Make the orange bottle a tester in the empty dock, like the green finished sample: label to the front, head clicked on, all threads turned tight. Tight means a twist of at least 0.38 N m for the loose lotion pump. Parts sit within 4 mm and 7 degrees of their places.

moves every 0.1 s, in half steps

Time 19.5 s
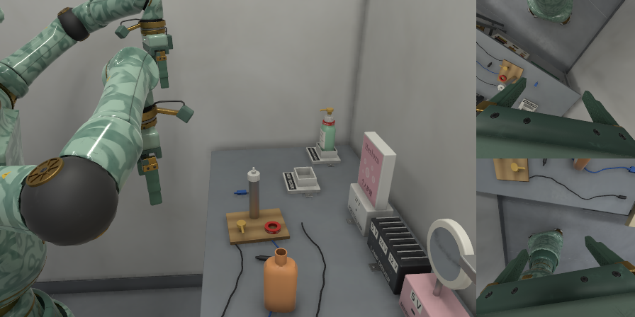C528 R454593397499600500539500408110e454554326 L444568496500600500460500592110e380532526

hold
R497492499 L497492499e494486496
R497478499e491472497 L496476499e488462489
R496460499e486450496 L495458497e484442482
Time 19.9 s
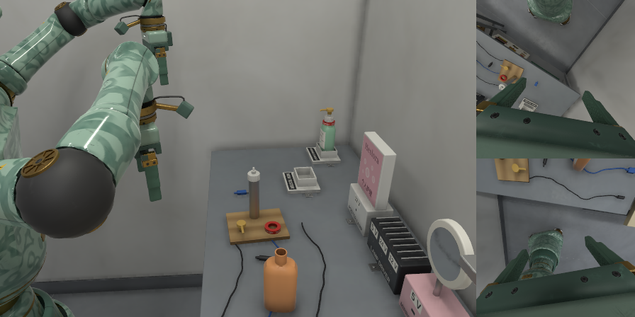C528 R454590397499600500539501408110e454551326 L444564495500600500460500592110e379528525

R496450499501500497500e484442497 L495448497501500497500e485436480
R497448499e485444499 L497448499e488442481
R500452500500500500500e487446500 L503454501500500500500e492448482
R502464499e489452499 L503464501e496456487
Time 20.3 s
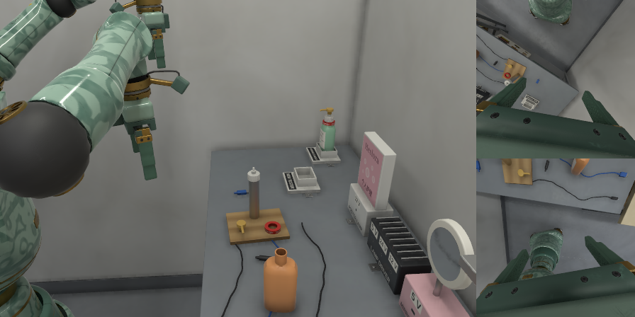C528 R453579397500600501539501408110e450538325 L443554495501600500460500592110e377515520

R502480499e492464501 L501480502e498468492
R501494502500500500500e497482503 L500494500500500500500
hold
L503500501
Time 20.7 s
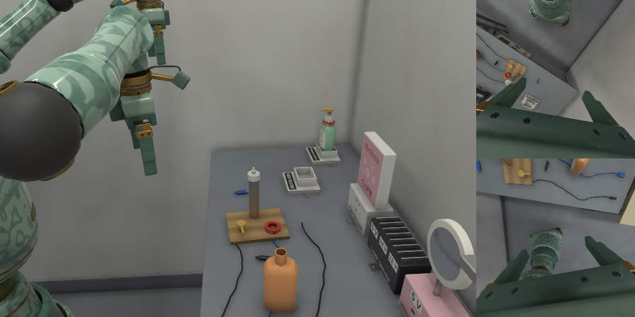C528 R454578397499600500539500408110e449534326 L444553496500600500460500592110e376510520

R499498498500500500500
hold
B500500499
B502500496
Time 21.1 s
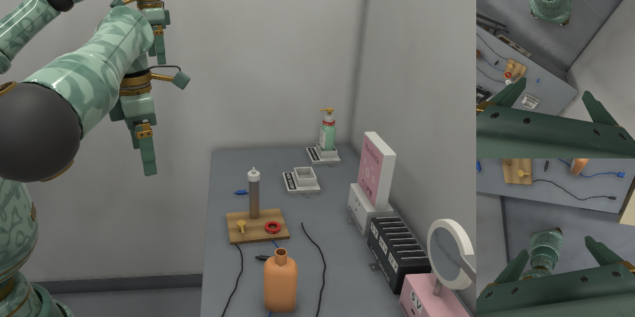C528 R454578397499600500538500408110e449534325 L444552495500600500461500592110e377511519

R500498500 B505501491
B508502486
L500500500 B510502481
B513502476
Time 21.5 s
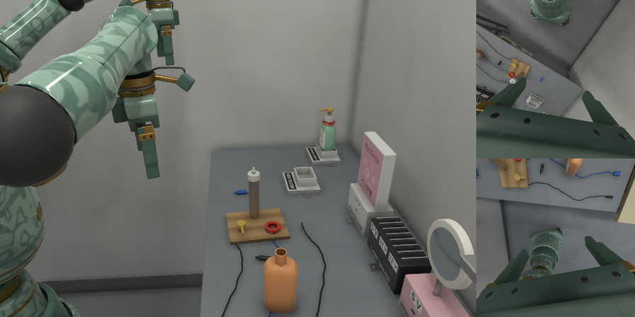C528 R456578394499600500535500406110e448534323 L450553493500600500464500593110e384511520

B516503472
B517503468
B519503464
B521504461
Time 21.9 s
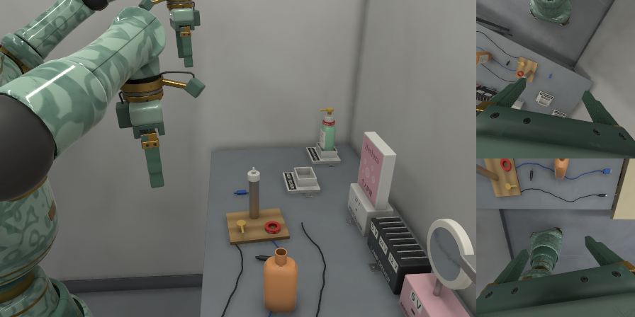C528 R461578386500600500524500403110e446534317 L466552485500600500475500597110e401511519

B523504458
B524504456
B525504454
B526504453
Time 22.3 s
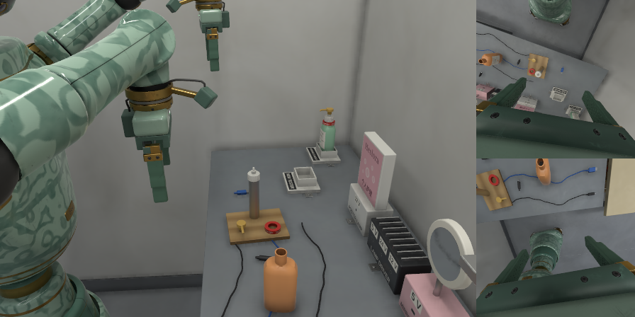C528 R467578375500600500511500401110e442534309 L485553473500600500488500599110e424511516

B526505453
B525505453
B525504453
B525504454
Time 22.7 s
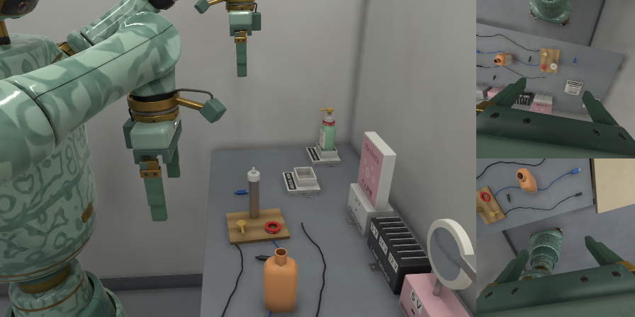C528 R470578364500600500496500400110e437534301 L503552457500600500503500600110e449511508

B524504456
B523504459
B521504462
B519503464
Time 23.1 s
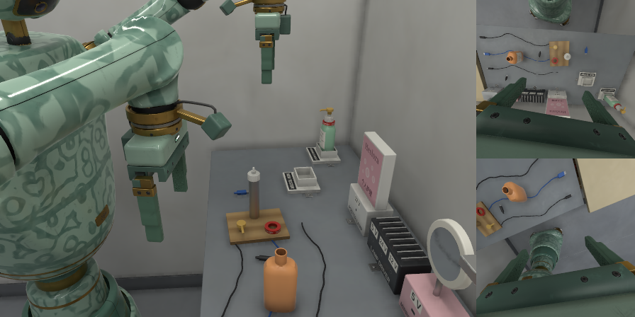C528 R473578353500600500484500401110e432534295 L516553442500600500515500599110e469510499

B517503468
B515503472
B513502476
B511502481
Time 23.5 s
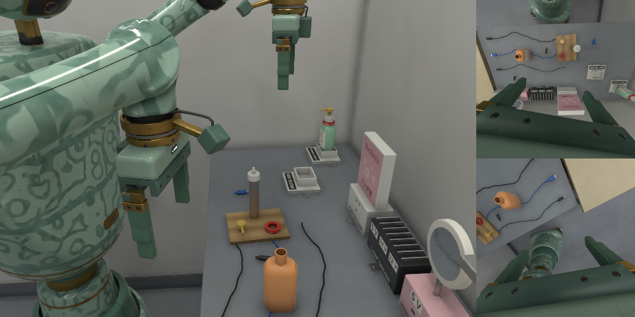C528 R473578346500600501476500403110e427534291 L524553431500600500523500597110e483510491

B508502486
B505501491
hold
hold
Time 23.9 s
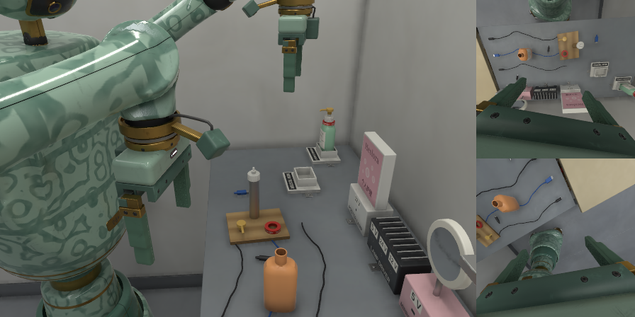C528 R473578344500600501474500403110e426534290 L526553428500600500525500597110e487510488

hold
hold
hold
L495502478500498500470
L489508453
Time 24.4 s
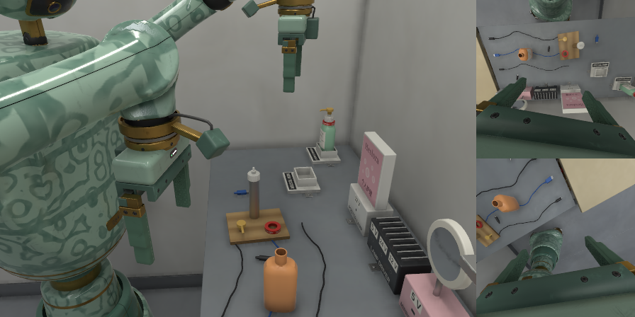C528 R473578344500600500474500403110e426534290 L526553426500600500525500597104e487510487

L484522432500498500500
L483538421500496500500
L484554417500494500500
L484564417
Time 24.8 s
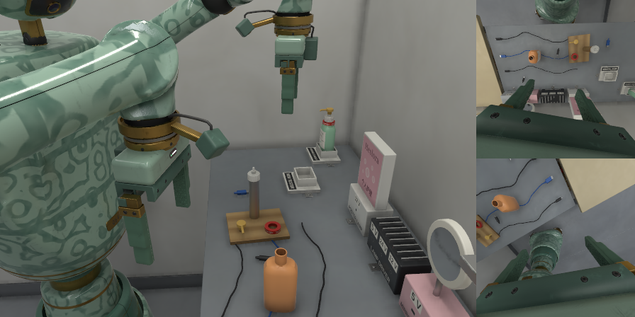C528 R473578344500600500474500403110e426534290 L522561410500600501522500598080e490513474

L483574421499496498500
L485582427499494498500
L486590437497494499500
L489596447497496499500
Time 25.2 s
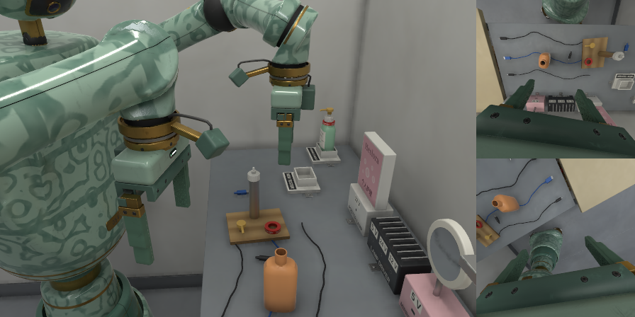C528 R473578344500600500474500403110e426534290 L519579394500600501518499598080e493521462

L490602455497496499500
L492604461498496501500
L493606471500496500500
L495606478499494498500
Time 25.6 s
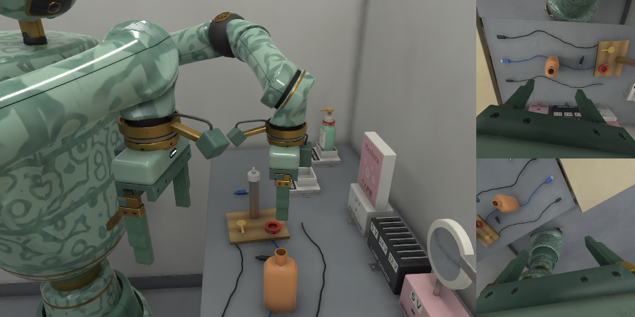C528 R473578344500600500474500403110e426534290 L517601385499600501515499599080e495534453

L496594487
L498576494497496499500
L499556498
L500538500e500516494
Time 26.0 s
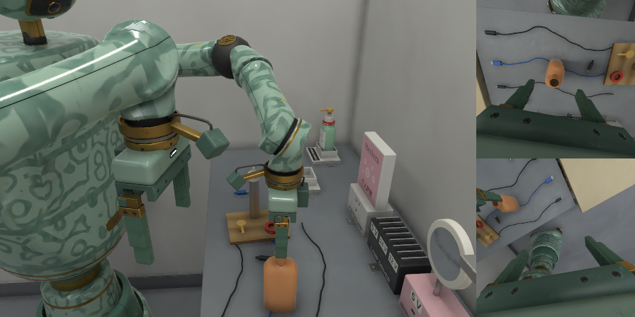C528 R473578344500600500474500403110e426534290 L517618383500600500512500599080e496544450

L500520500
L500508500
L498504501
hold
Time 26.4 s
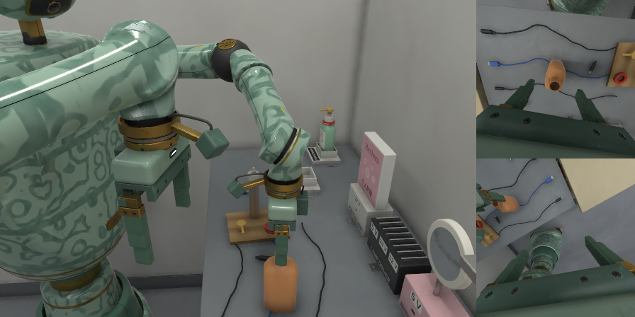C528 R473578344500600500474500403110e426534290 L517622383500600500512500599080e496545450

hold
hold
hold
L500512500502498499500
L499526498
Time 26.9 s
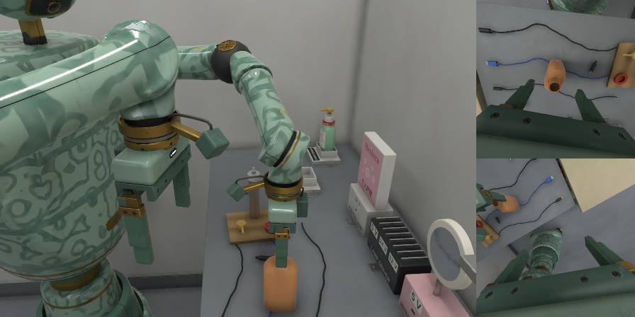C528 R473578344500600500474500403110e426534290 L517624383500600500511500599080e496546449

L497540499
L497550499
L498556501
L498554501
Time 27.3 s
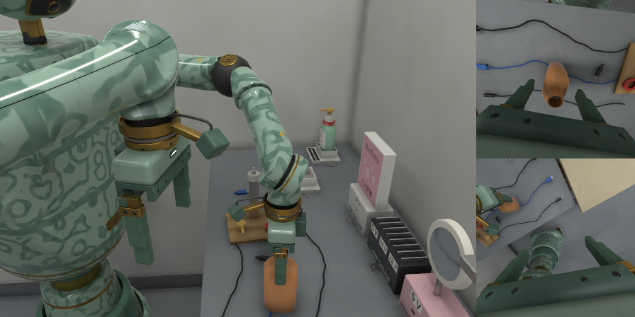C528 R473578344500600500474500403110e426534290 L516633383500600501511499599080e495553447

L500544500
L500532500
L498522501
L498514501
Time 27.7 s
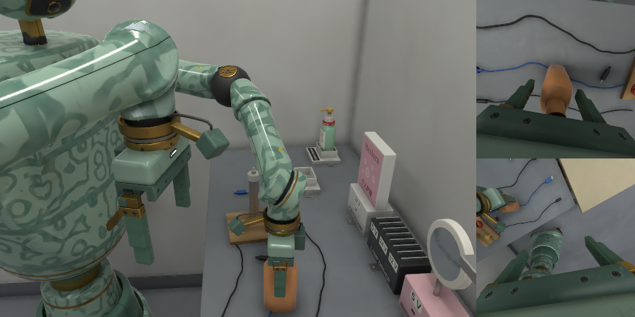C528 R473578344500600500474500403110e426534290 L516642383500600500511500599080e494559446

hold
L500502500
L501500502500498500460
L498498501500498500460
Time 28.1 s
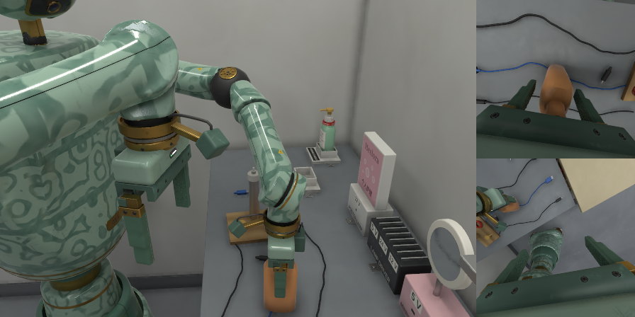C528 R473578344500600500474500403110e426534290 L516642383500600500510500600059e494559446

L500498500500500500463
hold
hold
hold
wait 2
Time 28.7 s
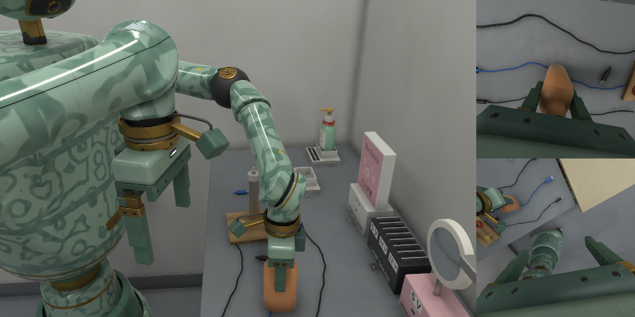C528 R473578344500600500474500403110e426534290 L516642383500600500510500599048e494559446

L498486501
L499472503500496500500
L504454511500490500500
L506442525500486500500
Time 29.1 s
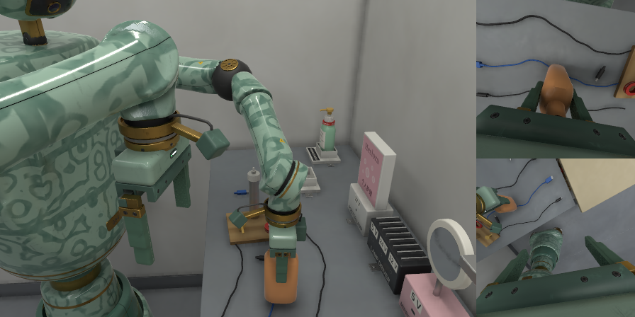C528 R473578344500600501474500403110e426534290 L517636385500600500505500600048e495555448

L513444553500476500500e516444551
L519454580500466500500e517444574
L524462595500462500500e515454586
L526470601501460502500e509462587
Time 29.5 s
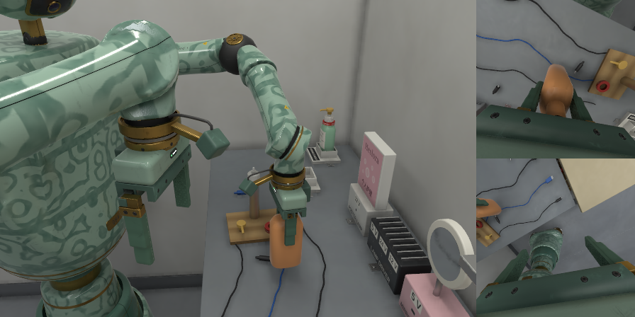C528 R473578344500600501474500403110e426534290 L522626402501600500481500598048e499544463

L527478603501460502500e504470585
L525482603500462500500e498472587
L525484603500460500500e495478582
L525486603500460500500e491482576
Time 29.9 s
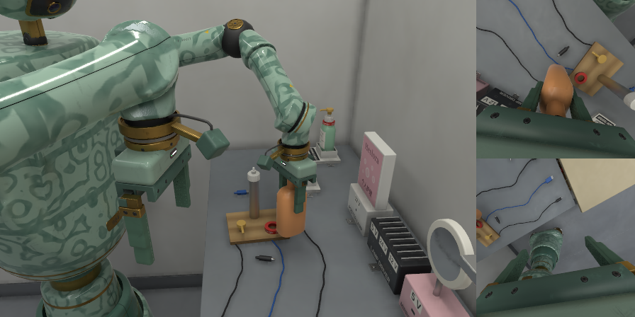C528 R473578344500600501474500403110e426534290 L527623421500600500456500590048e499538481

L527486603500462500500e486494582
L527490603503460501500e484506581
L527492603503460501500
L527494603500462500500e477506572
